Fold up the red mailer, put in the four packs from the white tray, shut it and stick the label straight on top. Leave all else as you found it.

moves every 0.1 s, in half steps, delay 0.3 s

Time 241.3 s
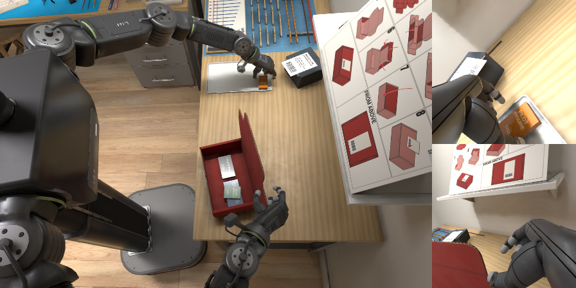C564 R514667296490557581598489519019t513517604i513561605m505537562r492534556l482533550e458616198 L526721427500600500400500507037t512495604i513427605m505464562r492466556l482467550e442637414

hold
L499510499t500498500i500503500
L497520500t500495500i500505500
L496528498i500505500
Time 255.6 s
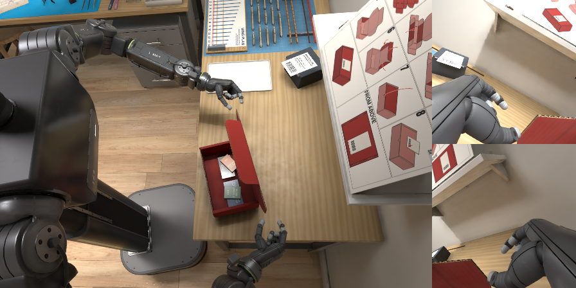C564 R517689280508534594600499492019t513518604i512562605m505536562r491534555l482533550e435649199 L496689377546535418413500451019t513482605i513439606m505463562r492466555l482468550e389652424

R489498523t500503500i500498500 L498498470t500497500i500504500
R480498547t500505500i500495500 L498496443499498499500t500495500i500506500
R476498561 L501496432t500495500i500506500e523514490
R480500555t500504500i500495500 L505498439t500495500i500506500e523516487
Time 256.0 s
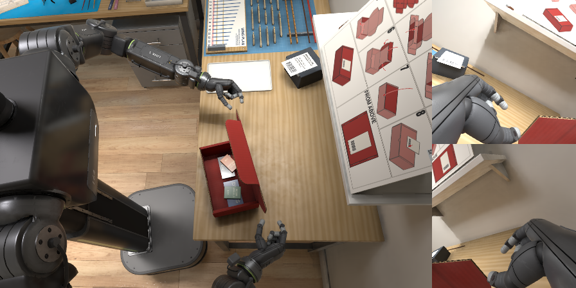C564 R517689280508534594600499492019t513518604i512562605m505536562r491534555l482533550e435649199 L496689378546535418413500451019t513482605i513439606m505463562r492466555l482468550e389652424

R488500537t500504500i500495500 L504500462t499495500i500506500e516512491
Ri500495500 Lt500496500i501507500e510504496
R497498505t500504500i501495500 L498498494t500495500i501507500
Rt500504500i501495500 Lt500495500i501507500
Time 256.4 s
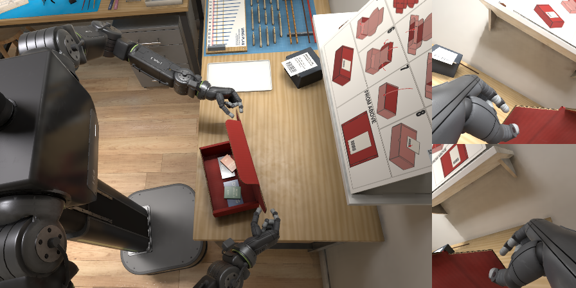C564 R514689289508534594600499491011t513523604i513557605m506536562r491534555l482533550e435653202 L497689367547534418413500450010t513477605i513445606m505463562r492466555l482468550e392653422

Rt500504500i501495500 Lt500495500i501507499
Rt499504500i500495500 Lt500494500
Rt499504500i500495500 Li500502500
Rt500505500i501495500 Lt501494498i501507498
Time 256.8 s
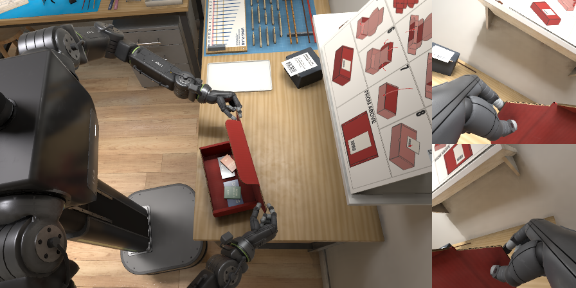C564 R513689291508534594600499492004t513527605i513551605m506536562r491534555l482533550e435654203 L497689365547534418413500450000t513471605i514453606m505463562r492466555l482468550e393654422

Rt500505500i500495500 Lt501489495i502514495m500500497r500500498l501499498
Rt500502499 Lt502484493i503517493
Rt501508497i501491497m500500499r500500499l500500499 Li503514494r500500498
Rt502514494i503487494m500500497r500500497l500500498 Lm500500497r500500498l500500498
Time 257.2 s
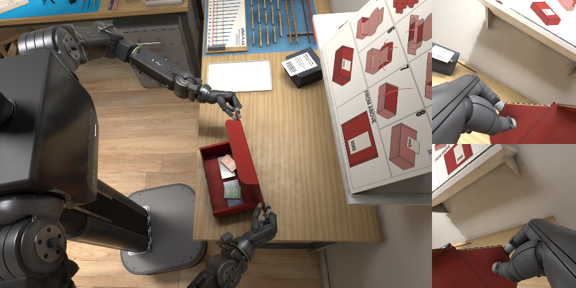C564 R513689291508534594600499492000t512532605i514546606m505536562r491534555l482533550e435654203 L497689365547534418413500450000t513469605i514456606m505463562r492466555l482468550e393654422

Rt502516494i503486494 L499498501500500500500r500500498
Ri502485494m500500497l501500498 Lm500500497r500500498l500500498
Ri498485493m500500497r500500498l501500498
R489500499500508500500r500500498 L490500495500492500500m500500497r500500498l500499498e485514489
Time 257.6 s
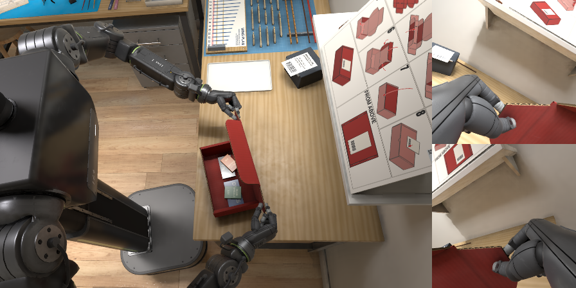C564 R513689291508534594600499492000t513533604i515543606m505536561r491534554l482533549e435654203 L497689365547534418413500451000t513469605i514458605m505463559r492466552l482467548e393654422

R475500498500522500500i502486493m500500497r500500498l500500498 L478500490500478500500e463528474
R462500499500534500500e419550523 L466500485500468500500e445542455
R455502500500538500500t504515494i503486494m500500497r500500498l500500498e406558538 L460500479500462500500m500499498r500499498l500499498e437554438
R456502504500540500500e402562552 L463502476500462500500e438558424
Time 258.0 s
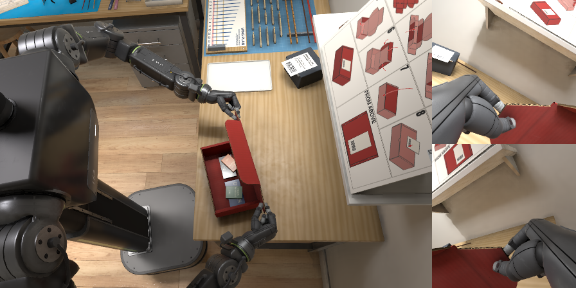C564 R513689291509534593600499491000t512533604i514543605m506536557r492534551l483533546e434654203 L497689365547534419414500450000t513468604i514458605m505463556r492466550l482466545e393654422

R458504510501540499500e399564567 L466504474500460500500e444558416
R461504516501540499500t504512495m500501499r500501498l500501499 L471506470499460499500e452556409
R462506520501542499500 L472506466499460499500t503487495i503516493r499499499e458554401
R463506525500542500500 L477506462499460499500
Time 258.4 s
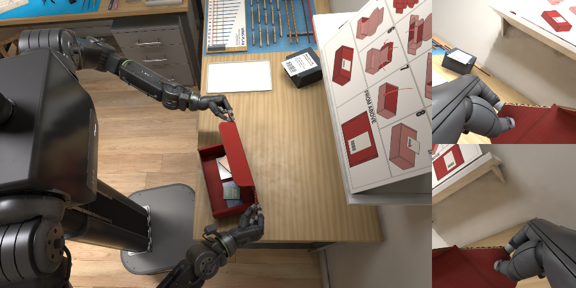C564 R507689291528535589595500470000t511535604i514545606m506537554r492534549l482533544e419663208 L491689363563534430426500433000t512467604i514457605m505462553r492465548l482465543e382662413

R466506528500540500500 L481506461500460500500t503490496
R471506531501540501500e420530624 L487506458500462500500
R477506531501540501500e437520617 L493506458500462500500
R478508530500538500500e455512601 L494506460500464500500
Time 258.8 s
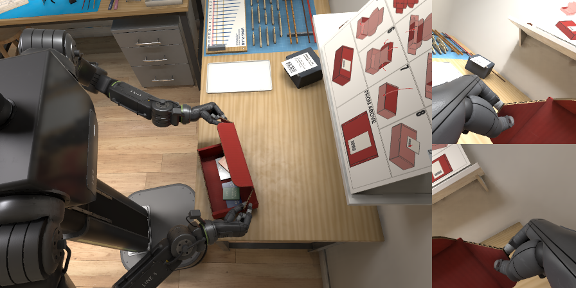C564 R501690293550534579585499447000t512535604i514545606m506537553r492535548l482534543e402673223 L487690359578534448444500417000t512465603i514455606m505462553r491464547l482465543e374671397

R478508530500534500500e472508580 L495508461499466501500t501487495e507520411
R479512524500526500500e486504544 L491512468499474501500e508512442
R476518516e498500504 L486516478
R476524506500504503500e507498472 L481522485
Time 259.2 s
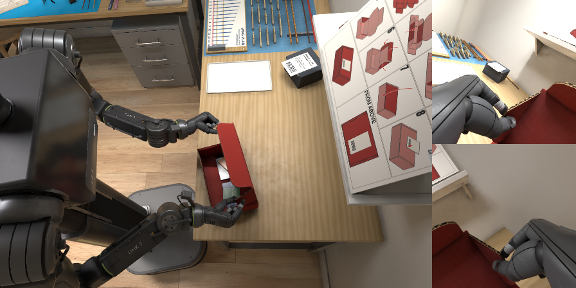C564 R497691297568535565569499428000t514534604i514545606m506537553r492535548l482534543e390677243 L485690353588534468466500406000t514468604i514456606m505462553r491464547l482465543e371677377

R476528500t500513495i503482492r500501499l500501499e512498460 L478526487500500503500
R476530497497498505500e509496462 L478530490502502506500
R479532497495498507500 L479532492502502509500
R482532500497496508500 L482534492501504510500
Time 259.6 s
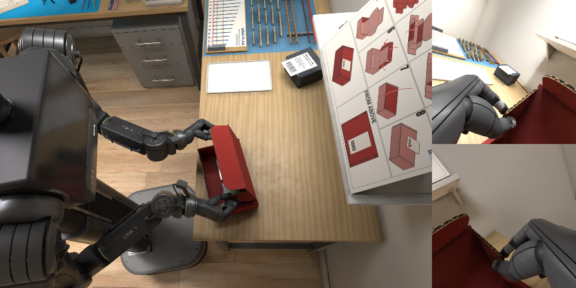C564 R493693299575534556560499420000t514534604i513547606m506537553r492535548l482534543e388677247 L482692350592534479478500403000t514467604i514455606m505462553r491464547l482465543e371678370

R484532500497498508500 L483534493499504508500
R487532501495498507500 L488534495499504508500
R487532501495498507500 L489534494501502507500
R491526502 L493526495501502507500
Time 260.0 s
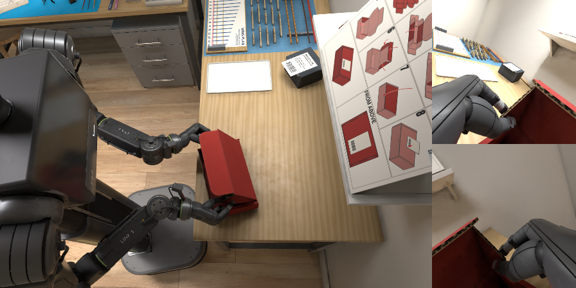C564 R489698298574538555560499420000t514534604i516546606m506537553r492535547l482535542e388677242 L478697349590537480478500403000t514467604i514455606m505462553r491464547l482465543e368677370

R496516504498498504500
L500508497
L503506497
Rt501513496i500481492r500501500 Lt500487495i503518492
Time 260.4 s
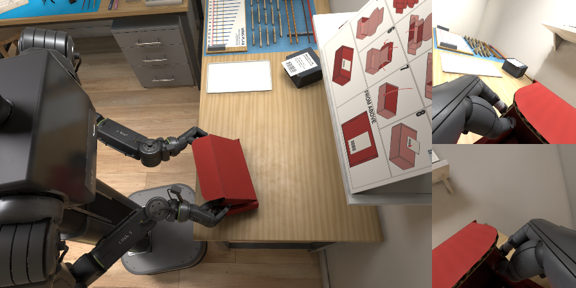C564 R486703297573541554560499420000t513534604i517547606m506537553r492535547l482535542e387676241 L475702349589541480478501403000t514467604i514455606m505462553r491464547l482465543e366676370

Rt501512496 L503504497
R501502504t501506498i500491497
Rt500500499i501500500r500499500
R501500504t500499500i501501500
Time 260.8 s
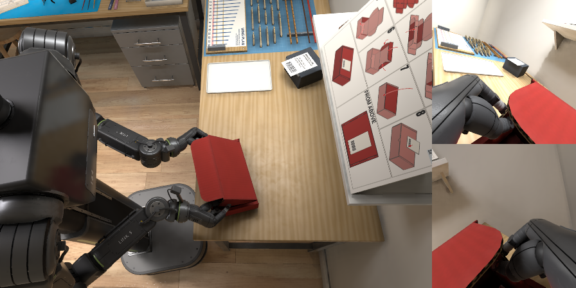C564 R486703297573542554560499420000t513533604i516547606m506537553r492536547l482535542e387676242 L475703349589542480478501403000t514468604i514455606m505462553r491464547l482465543e366676369

R501498504t500498500i501501500
R503496503t500498500i500501499
R503494503t500496500i500502499
R485494498t500491500i499508498m500499504r500500501l500499501
R458494489t500485500i498514498m500499506r500499505l500498504
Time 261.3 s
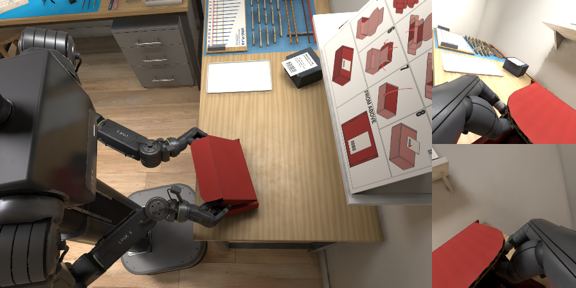C564 R486703297573542554560499420000t513532604i517550607m506537553r492535547l482535542e387676241 L475703349589542480478500403000t513468604i514456606m505462553r491464547l482465543e366676369

R441492475499494499500t500482500i497519497m500499506r500499504l500499503e462470454
R437488462495488497500t499486500i497514499m500500505l501499505e465460427
R454486445489476491500i498506500r500500502
R475484429485462486500i499500501l501499503
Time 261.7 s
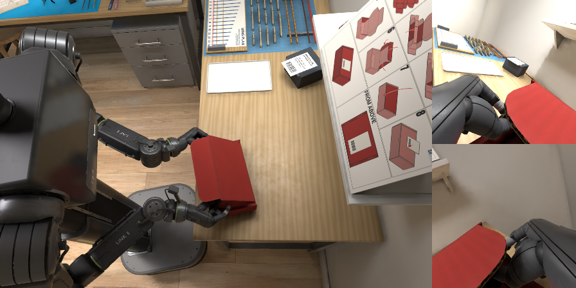C564 R483702296572542555561499420011t513523604i516558605m506536557r492535549l482534544e384675240 L475703349589542480477500403000t513468604i514456606m505462553r491464547l482465543e366676369

R495476427483452483500i500498501m500500501r500500502
R507466435480448483500l500500501
R515452457478448482500r500500502
R522440480478448482500
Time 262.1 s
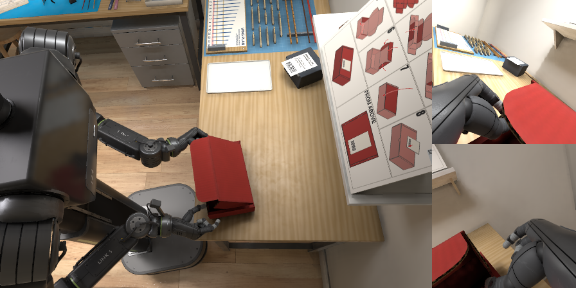C564 R474700288566542562570492429031t513510604i513571604m506536561r492534552l482533549e381666224 L475703349588542479477500403000t513468604i514457605m505462553r491464547l482465543e366676369

R527428497480450480500r500500502e580434419 Lt499487495
R529422509481450482500e581436431
R527426519480450483500e568450453
R522438534478448482500e556470472
